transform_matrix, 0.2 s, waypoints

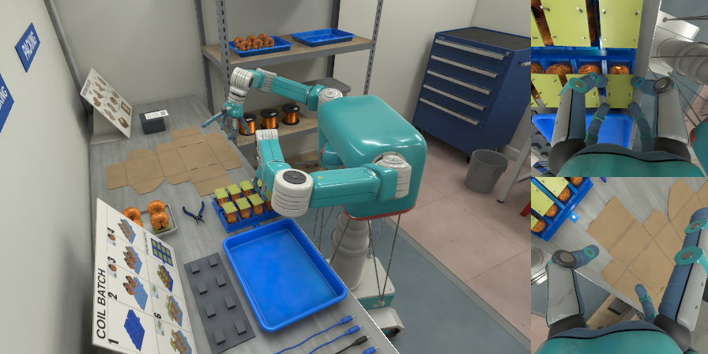R 501 -195 1008, 36 10 -93, 27 -96 0, 75, tips 0 -44 123, 96 0 108, 0 44 123, -96 0 108. L 376 57 883, -1 1 -100, -47 -88 0, 47, tips 0 29 123, 30 0 123, 0 -31 123, -30 0 123. Base. Camera 510 957 1604, -11 -81 -58, -99 15 -2
right matrix: 0.891 0.271 0.364 0.501 0.253 -0.963 0.098 -0.195 0.377 0.005 -0.926 1.008; gripper: 0.075; thumb: 0.000 -0.044 0.123; index: 0.096 0.000 0.108; middle: 0.000 0.044 0.123; ring: -0.096 0.000 0.108
left matrix: 0.882 -0.472 -0.007 0.376 -0.472 -0.882 0.006 0.057 -0.009 -0.003 -1.000 0.883; gripper: 0.047; thumb: 0.000 0.029 0.123; index: 0.030 0.000 0.123; middle: 0.000 -0.031 0.123; ring: -0.030 0.000 0.123
base: 0.000 0.000 0.000

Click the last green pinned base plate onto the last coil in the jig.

right matrix: 0.891 0.271 0.363 0.502 0.253 -0.963 0.098 -0.195 0.376 0.004 -0.926 1.007; gripper: 0.076
left matrix: 0.882 -0.471 -0.008 0.377 -0.471 -0.882 0.007 0.057 -0.010 -0.002 -1.000 0.873; gripper: 0.032; thumb: 0.000 0.020 0.120; index: 0.017 0.000 0.119; middle: 0.000 -0.018 0.119; ring: -0.016 0.000 0.119
